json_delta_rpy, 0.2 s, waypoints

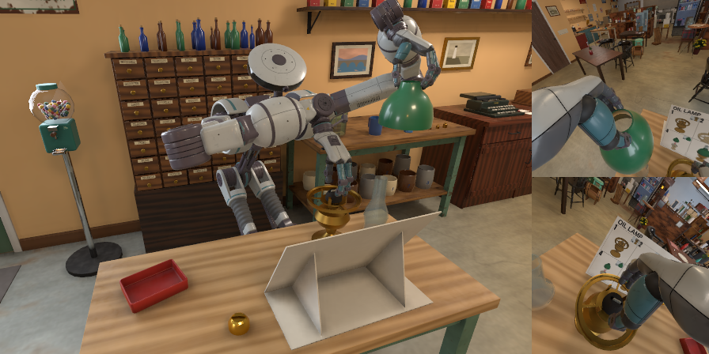R 635 -80 225, -1 0 -100, 96 -26 0, 74, tips 21 12 153, 30 106 155, 6 105 154. L 676 168 534, 20 -32 -93, -86 -51 -1, 55, tips 22 -20 153, 30 -94 155, 5 -95 154. Camera 1325 -767 676, -78 48 -41, 52 85 -1

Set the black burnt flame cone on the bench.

{"right": {"position": {"x": 1.2, "y": 0.8, "z": -24.0}, "rotation": {"roll": 0.1, "pitch": 0.0, "yaw": -0.1}, "grip": 0.54, "thumb": {"thumb_x": 0.0, "thumb_y": 5.0, "thumb_z": 0.0}, "index": {"index_x": 0.0, "index_y": -4.1, "index_z": 0.0}, "middle": {"middle_x": 0.0, "middle_y": -5.0, "middle_z": 0.0}}, "left": {"position": {"x": 0.0, "y": 0.0, "z": 0.8}, "grip": 0.34, "thumb": {"thumb_x": 2.8, "thumb_y": -25.2, "thumb_z": -4.2}, "index": {"index_x": -0.7, "index_y": 16.6, "index_z": -3.1}, "middle": {"middle_x": 0.1, "middle_y": 9.1, "middle_z": -2.6}}}
